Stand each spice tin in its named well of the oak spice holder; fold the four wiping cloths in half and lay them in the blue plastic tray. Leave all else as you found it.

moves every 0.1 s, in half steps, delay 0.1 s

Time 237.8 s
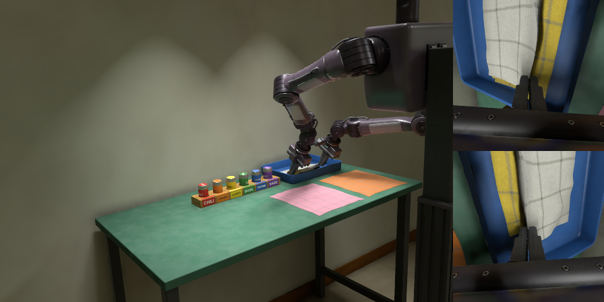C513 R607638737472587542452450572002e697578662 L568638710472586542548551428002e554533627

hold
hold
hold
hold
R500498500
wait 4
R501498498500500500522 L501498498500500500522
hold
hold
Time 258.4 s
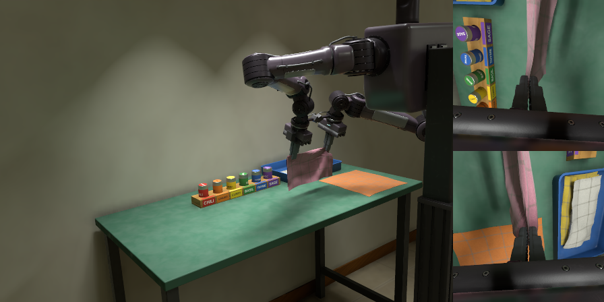C513 R599603673483595526447469579002e693582650 L560603647483595526553531421002e526513576

hold
hold
hold
hold
hold
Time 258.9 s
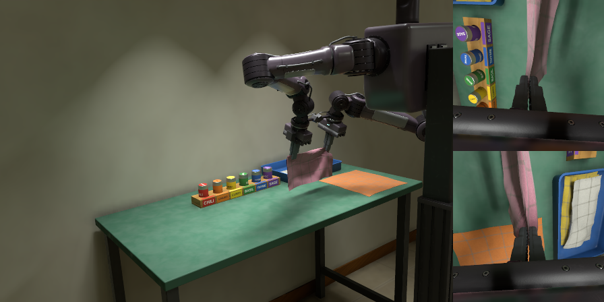C513 R599603673483595526447469579002e693582650 L560603647483595526553531421002e526513576

hold
hold
hold
hold
hold
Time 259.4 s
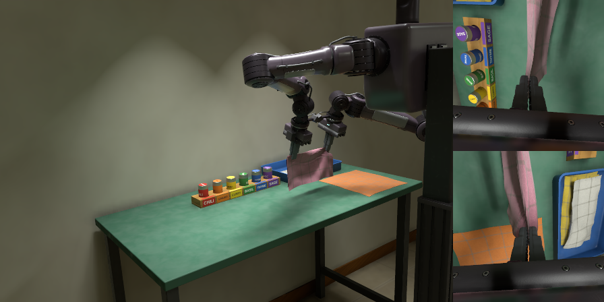C513 R599603673483595526447469579002e693582650 L560603647483595526553531421002e526513576

hold
R506498506 L504496505
R507496514 L508496513
R514494526502500501500 L514494526501500503500
R519492539 L517492540
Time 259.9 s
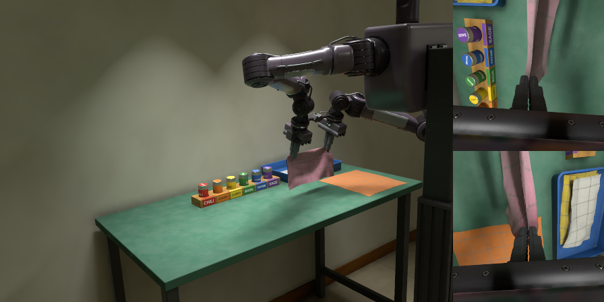C513 R600603676483595526447469579002e693582649 L561603650483595526553531421002e526513580

R524492554502500501500 L524490554502500501500
R526490565503500502500 L527488564503500502500
R528486569 L527486568
R528486569503500502500 L527486571502500504500e524494579
R527488571 L527486571e527492575
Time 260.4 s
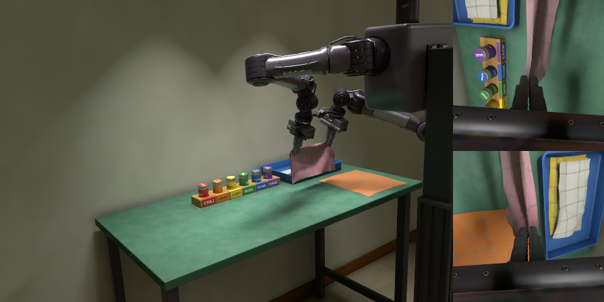C513 R606600692482595527448467579002e694582646 L566600666482594527552533421002e530513600

R525488574503500502500 L524486572503500502500e529498565
R518488574505502503500 L519488573505500503500e529500558
R513488574505502503500 L513490574505500503500e531500554
R509488576508500503500 L509490576505500503500e530496552
R507490577508500503500 L505490575507500504500
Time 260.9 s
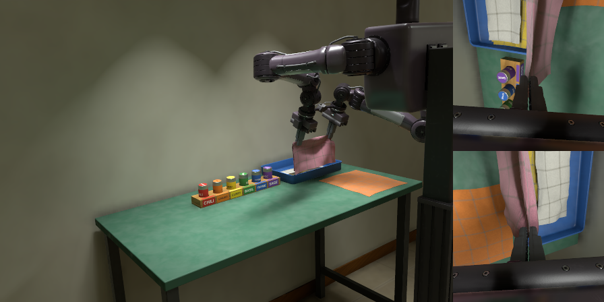C513 R611598713480593530449464578002e688582648 L571598687479593530551536422002e538512616

R503494574507500504500 L502492573507500504500
R497496570507500504500 L497496570507500504500
R489500563507500504500 L488500562507500504500
R481504557507500504500 L479504556509500504500
R476506551508500506500 L473508552509500504500
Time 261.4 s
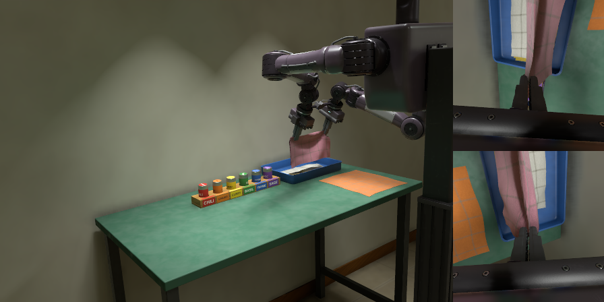C513 R610597733476591535450458576002e683580656 L570597706476591535550542424002e545513625

R472508549509500504500 L469508549507500504500
R472510549507500504500 L471508548507500504500
R473510552507500504500 L472510549508500506500e524506521
R471510550508500506500 L469510549508500506500e526508522
R471510550508502506500 L469510549508500506500e528510523
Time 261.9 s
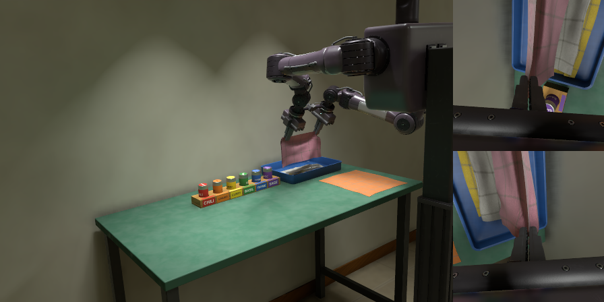C513 R601601749472587541452450572002e681575667 L561600723472587541548550428002e551514630

R471510548507500504500 L471510548507500504500
R472506546507500504500 L470508545507500504500
R475506541507500504500 L474508538507500504500
R479506534507500504500 L478506533507500504500
R484504528505500503500 L482504527505500503500
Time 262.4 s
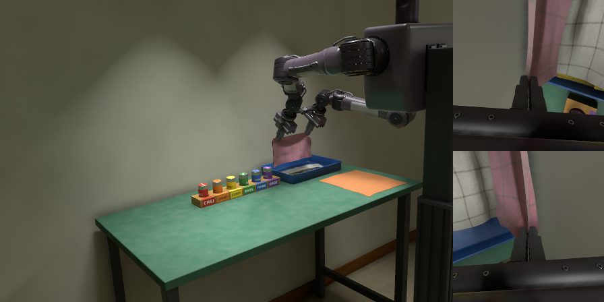C513 R593604762469583546454445569002e677570675 L553603735469583546546556431002e557518635

R488502521505500503500 L487504520503500502500
R492500512 L492502512503500502500
R496500507 L497498505
L496498499
L498498496
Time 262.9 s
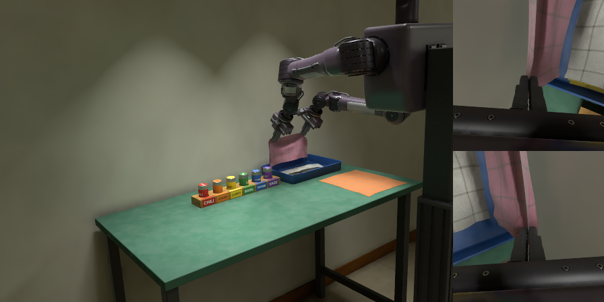C513 R591605766468582548455443568002e675568678 L551604740468582548545558432002e561519637

hold
hold
hold
hold
hold
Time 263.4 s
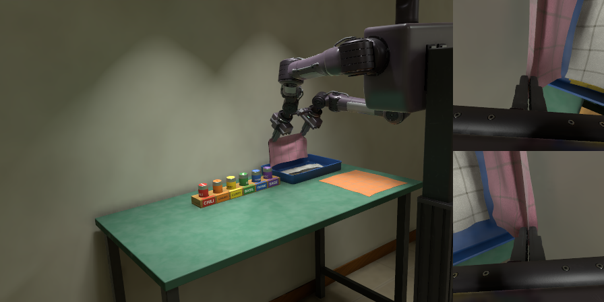C513 R591604766468582548455443568002e675568678 L551604739468582548545558432002e560519637

R501496496 L499496494
hold
L499498494
R499498497 L499498494
hold
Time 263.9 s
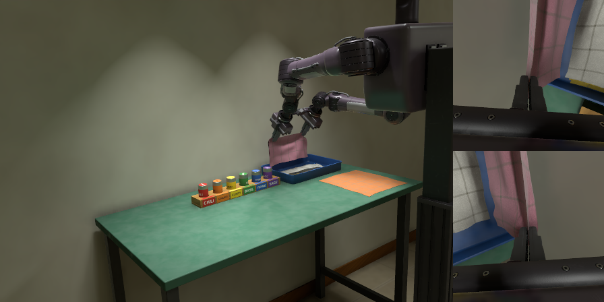C513 R591604765468582547455443568002e675568678 L551604739468582548545558432002e560519636

hold
hold
hold
hold
hold
R502502497 L501502496
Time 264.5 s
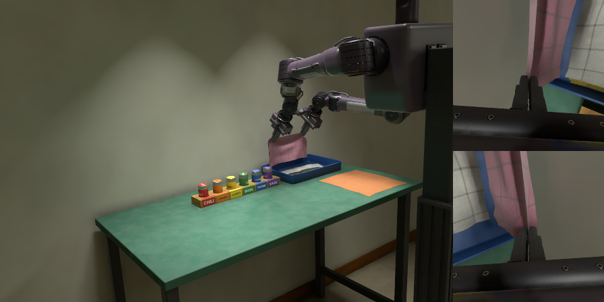C513 R590604765468582547455443568002e675568678 L551604739468582548545558432002e560519636

R502508497 L502510494
R503518495 L503518492
R504526493 L503524492
R504530491 L504530491
R505530489 L506530487500500500500
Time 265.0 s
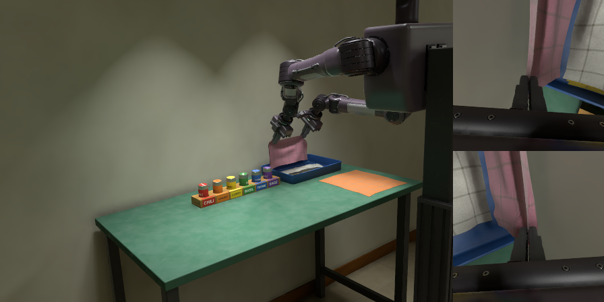C513 R591610764468582547455443568002e676568677 L551610738468582548545557432002e561523636

R506528487 L507528486
R508526484501502498500 L509528482
R511526483 L511526481499500497500
R512526482500500500500e501508488 L512524479
R512524479 L512524479
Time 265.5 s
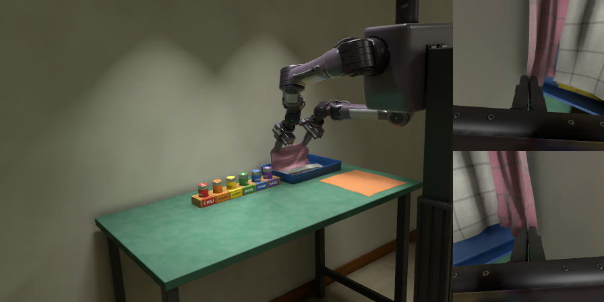C513 R593618761469582548455443569002e679571674 L554617735469582547546557431002e560527635

R512524479498500499500 L512524479
R513522480 L513524477498500499500
R514522478498500499500 L514522476e507508504
R516520477 L514520476498500499500
R517520475498500499500 L516518477
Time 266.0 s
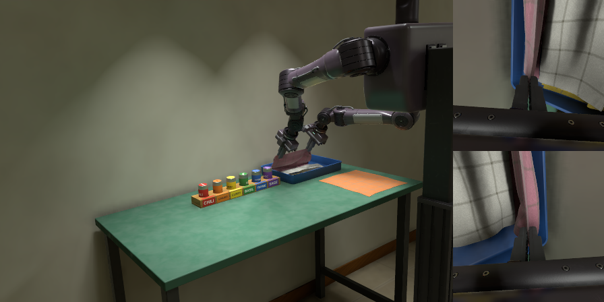C513 R597625755469583546454445570002e683574670 L557625729470583546546555431002e559529633

R517520475 L516518472498500499500
R515518474498500499500 L513518473498500499500
R515518474498500499500 L515518474497500498500
R515516474498500499500 L516518472
R518514473498500499500 L518516473498500499500
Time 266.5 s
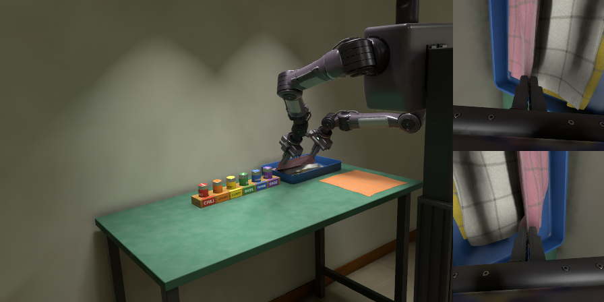C513 R601631749470584545454446571002e687577666 L562631723471585544547553430002e558531631

R518514473498500499500 L516512472
R519512472498500499500 L517510471498500499500
R519508472499500497500 L520510470
R519510472499500497500 L517508471498500499500
R517508471498500499500 L517508471
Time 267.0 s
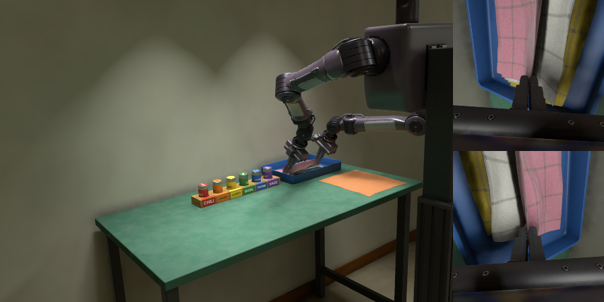C513 R606634742472586543453448571002e693579662 L566634715472586543548552429002e555533629

R518508473498500499500 L518508473498500499500
R514506478498500499500 L514506476
R508504484 L509504482498500499500
R507502490498500499500 L505502489
R503500495 L503500495
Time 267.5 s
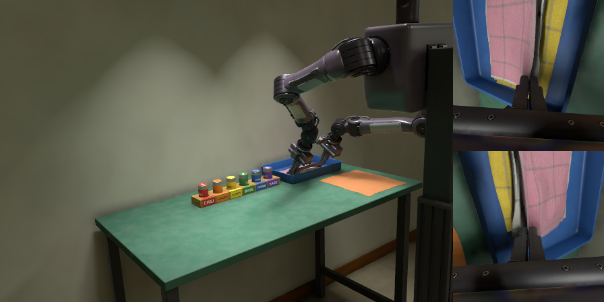C513 R609636737472586542452450572002e696580659 L570636710472587542548550428002e554534627

hold
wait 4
L500498500
hold
L501498498
hold
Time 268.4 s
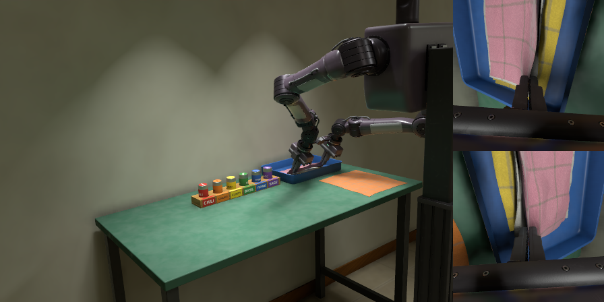C513 R609636737472587542452450572002e696580659 L570636710472587542548550428002e554534627

hold
hold
R501498498500500500522 L499498497500500500522
hold
hold
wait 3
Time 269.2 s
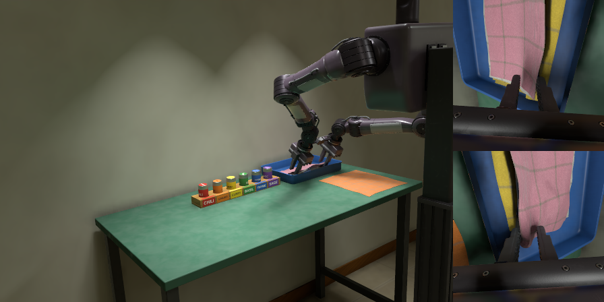C513 R609636737472587542452450572024e696580659 L570636710472587542548550428024e554534627

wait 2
R503494492 L504494493e502496504
R506488487 L507488490e499490504
R510482485 L510482485
R512478482500500500504 L513476480497500501504
R514468478497500498500 L514466478495500497500
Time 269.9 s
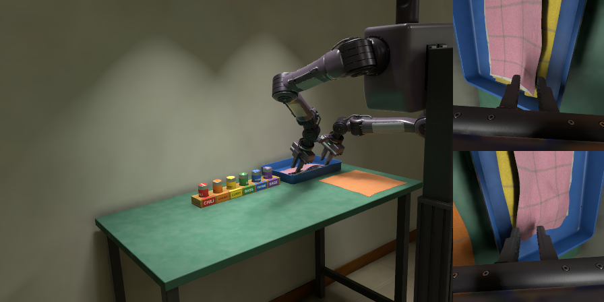C513 R611633734472587542452450572024e699580657 L572633708472587541548550427024e552531627

R517458475493500496509 L513458477493500496509
R517454475492500494500 L517456475492500494500
R522458471488500492510 L524458471488500492510
R543472464483500489500 L545472465483500489500
R565488457480500487509 L568490456480500487510
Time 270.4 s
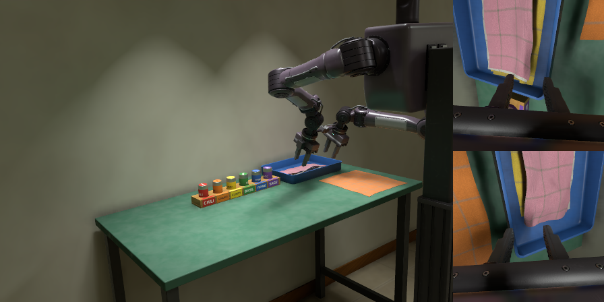C513 R620622725479593531449463578050e697582649 L581622699480593530551536422050e549527625

R578500451478500486500 L581500451477500487500e526508522
R582502449478500486503 L579502450477500487500e529506524
R578508451480500487500 L577506453482500488500
R573514455483500489500 L573512455483498489500
R570518456486500488500 L569518455485498490500
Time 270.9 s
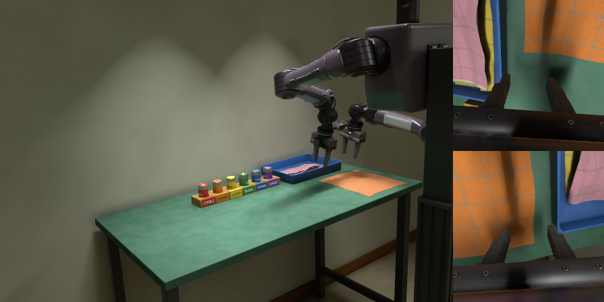C513 R639624714489598515446482582055e694583632 L600624688490598514555517418053e556531630

R568518456488500489500 L568518456487500491500
R567518458487500491500 L567518458488500492500e529514514
R565516460488500492500 L563516460488500492500e530500520
R555514465490500493500 L555514465490500493500e525498517
R543512471492500494500e508496481 L543510471492500494500
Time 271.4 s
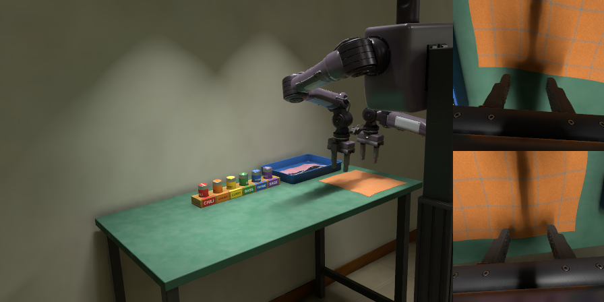C513 R658629703498600503445496583055e694581620 L619629676498600502556503417053e564534634

R529508481493500496500 L528508480493500496500
R517504489 L515504488
R507500493499500497500 L507500493
hold
hold
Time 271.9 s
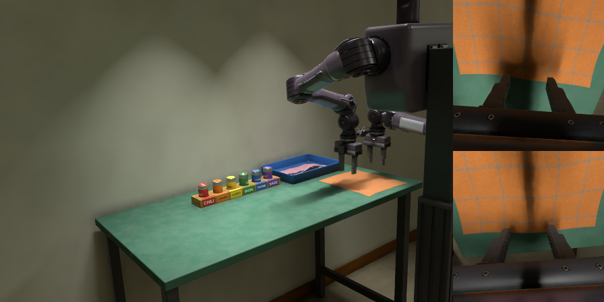C513 R662630701500600500445500583055e696581618 L622630674499600500556500417053e566535635

hold
hold
hold
R498500499 L497500498
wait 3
R499506497 L499506497498502499500
R499516497500502500500 L498516499
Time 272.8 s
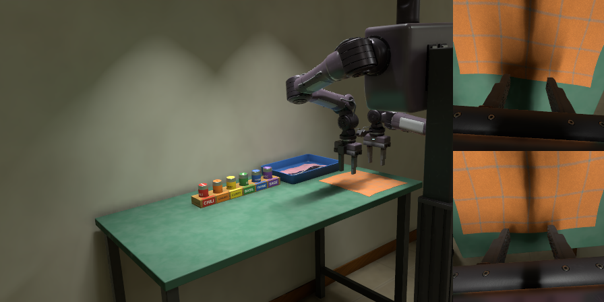C513 R662630701500600501445499583055e696581618 L622630675499600500555500417053e566535635

R499530497 L498532499501502498500
R499542497500502500500 L500542500501502498500
R502544497500502500500 L498544499500502500500
R502538497 L498538499500502500500
R501528498 L499530497
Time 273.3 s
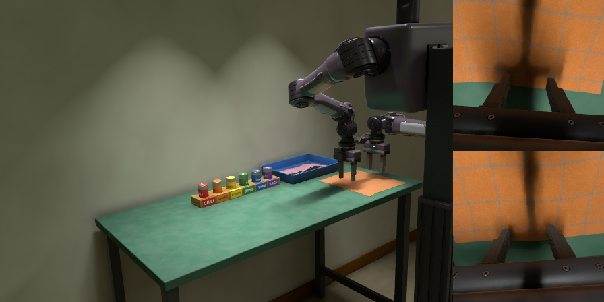C513 R662642701500600500446500584055e700581620 L621641675500600499554499416053e569540634

R499518497 L499520497
R497510498 L499512497
R499506497 L498506499
L499502497
hold
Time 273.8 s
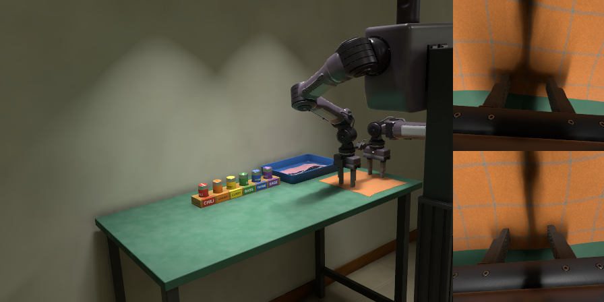C513 R662645701500600500446500584055e702581621 L621645675500600499554499416053e570542634

hold
hold
R499502497 L498502499
R499506497 L498506499
R498508499
R498506499 L501502498
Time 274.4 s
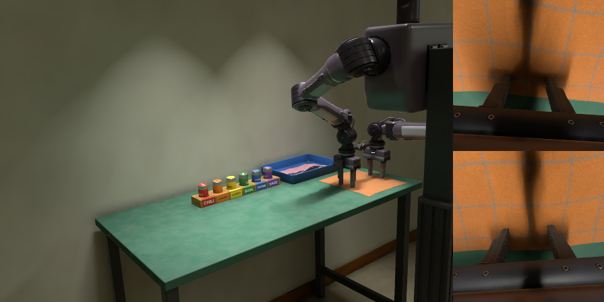C513 R662646701500600500446500584055e702581621 L621646675500600499553499416053e571542634

hold
L499502497
L499504497
hold
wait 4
R498504499499500502494 L501504498501500498497
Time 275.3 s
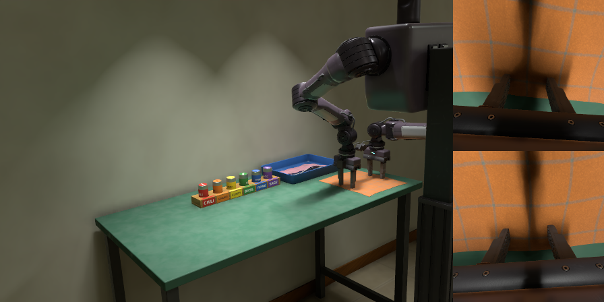C513 R662646701500600500446500584055e702581622 L621646675500600500554500416053e571542634

hold
hold
L499504497498500499500
L499504497498500499497
R499504497
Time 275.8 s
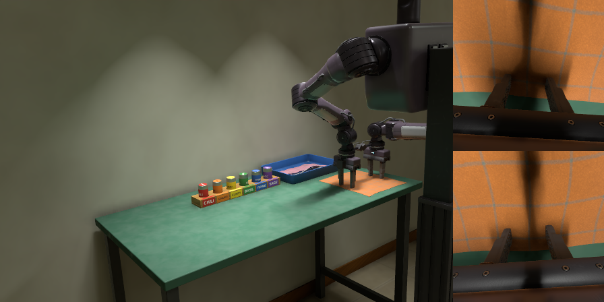C513 R662646701500600500446500584050e701581622 L621646675500600500554500416048e570542634

R499504497500500500495 L501506496500500500497
L501504496
L502504494498500499497
hold
R499504497500500500494 L501504496500500500496
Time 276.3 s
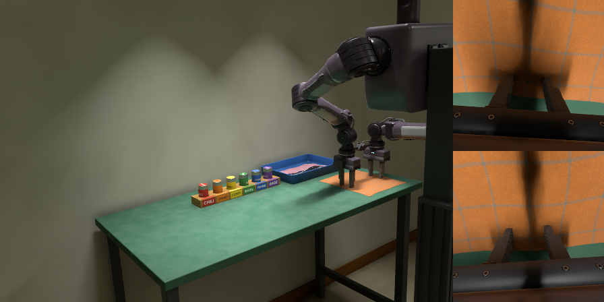C513 R662646701500600500446500584040e702581622 L621646675500600500554500416040e571542634

hold
hold
L501504496499500497500
R501504496500500500495 L501502496499500497495
hold
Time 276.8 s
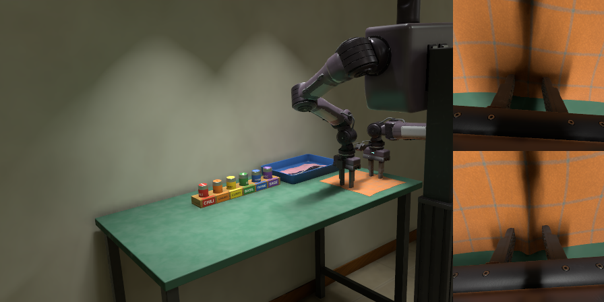C513 R662646701500600500446500584035e702581622 L621646675501600500553500416035e570542634

R501504496500500500497 L501504496500500500497
hold
R499504497499500502497 L501504496498500499497
hold
R499506497500500500497 L501504496500500500497
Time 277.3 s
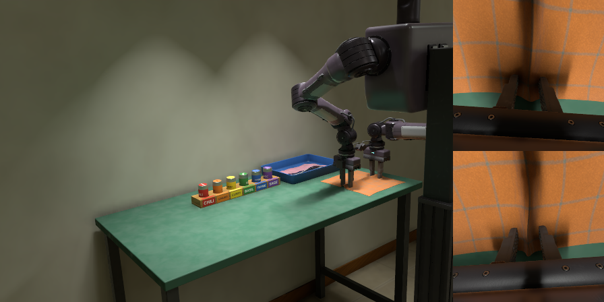C513 R662646701500600500447500585028e701581621 L621646675500600500554500416028e570542634

hold
R501504498500500500496 L501504496498500499497
hold
R499506497 L501504496500500500497
hold
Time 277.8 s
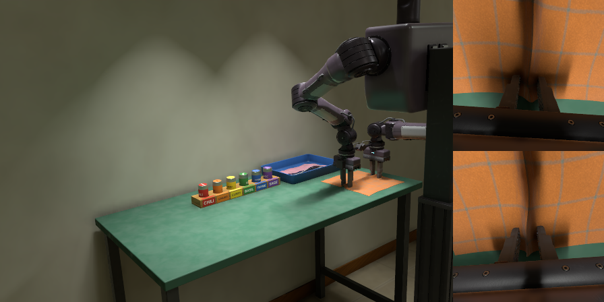C513 R662646701500600500447500585025e702581622 L621646675500600500553500415023e570542634

R499506497500500500494 L501504496498500499496
hold
hold
L501506496
R502506497499500502494 L501506496500500500495
hold
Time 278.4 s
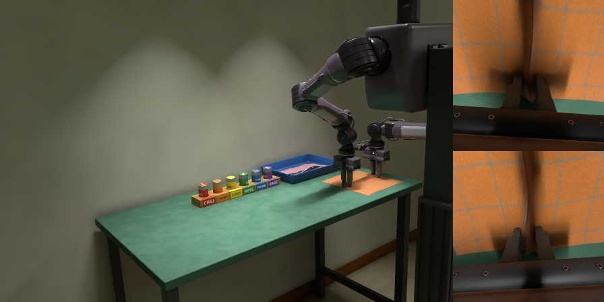C513 R662646701500600500447500585014e702581622 L621646675500600500553500416015e571543634

R499504497500500500500
hold
R501506498500500500493 L501504496498500499493
R499506497500500500493 L501504496498500499493
L499506497501500498495
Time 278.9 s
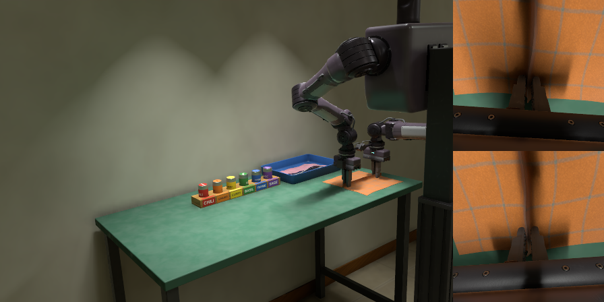C513 R662646701500600500447500585005e702581622 L621646675500600499553499415006e571543634

R501506496500500500495
L499506497500500500500
R499504497 L499504497
hold
R499506497
